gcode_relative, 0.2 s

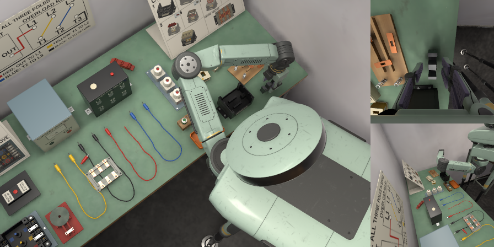R 264 -449 51, 0 0 -100, -93 36 0, 44. Base. Camera 180 390 1623, 17 -30 -94, -84 -54 2

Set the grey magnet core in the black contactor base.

G91 G1 X0.1 Y0.5 Z-10.2 A0.0 B0.0 C0.0 S9.7
